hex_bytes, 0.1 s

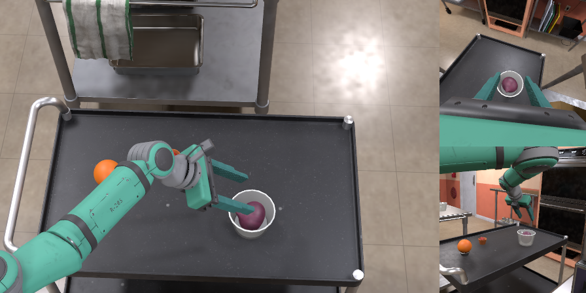R 53 1431 737, 68 72 11, 16 0 -99, 69. Camera 2449, 0 86 51, 100 0 0

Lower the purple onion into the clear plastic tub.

80C7E97AD80080080076F
